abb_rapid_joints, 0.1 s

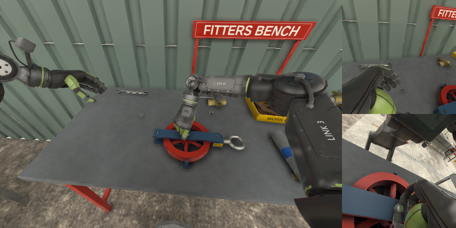R joints 101 27 -114 75 -39 87 69, 448 -119 54, -1 0 -100, -86 51 2, 6, tips 18 32 106, 18 60 108, 7 45 63, -10 43 56, -22 42 51. L joints 66 53 -34 92 95 -75 35, 534 211 240, -13 -66 -74, -98 20 -1, 61, tips 15 -9 125, 21 -85 126, 4 -85 125, -12 -85 122, -27 -87 109. Torso joints 379. Base. Head -7 42. Camera 107 -10 495, 74 -9 -67, -12 -99 0
T_ROB_R: MoveAbsJ [100.7,26.6,-114.2,74.8,-38.9,86.5,68.7], vmax, fine, tool0;
T_ROB_R: g_MoveTo 5.5;
T_ROB_R: Set_thumb [18.1,31.9,106.4];
T_ROB_R: Set_index [18.0,60.2,108.1];
T_ROB_R: Set_middle [6.6,44.8,62.9];
T_ROB_R: Set_ring [-10.0,43.4,55.8];
T_ROB_R: Set_little [-21.7,41.7,51.3];
T_ROB_L: MoveAbsJ [65.8,52.6,-34.4,92.2,95.1,-74.8,34.6], vmax, fine, tool0;
T_ROB_L: g_MoveTo 61.0;
T_ROB_L: Set_thumb [14.8,-8.7,124.6];
T_ROB_L: Set_index [21.1,-84.6,125.6];
T_ROB_L: Set_middle [3.9,-84.9,125.2];
T_ROB_L: Set_ring [-12.3,-84.8,121.9];
T_ROB_L: Set_little [-27.3,-87.0,109.1];
Set_torso [379.2];
Set_base [0.0,0.0,0.0];
Set_head [-7.0,41.8];

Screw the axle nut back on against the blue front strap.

T_ROB_R: MoveAbsJ [104.2,35.0,-117.5,84.8,-36.0,68.5,88.7], vmax, fine, tool0;
T_ROB_R: g_MoveTo 0.0;
T_ROB_R: Set_thumb [18.3,41.3,101.4];
T_ROB_R: Set_index [20.2,48.4,101.6];
T_ROB_R: Set_middle [6.6,44.8,62.8];
T_ROB_R: Set_ring [-10.3,42.9,55.9];
T_ROB_R: Set_little [-21.2,41.2,51.7];
T_ROB_L: g_MoveTo 61.2;
T_ROB_L: Set_thumb [14.9,-8.7,124.6];
T_ROB_L: Set_index [21.1,-84.4,125.6];
T_ROB_L: Set_middle [3.9,-85.2,125.4];
T_ROB_L: Set_ring [-12.3,-85.4,122.1];
T_ROB_L: Set_little [-27.2,-86.4,109.2];
Set_base [-0.1,0.0,0.0];
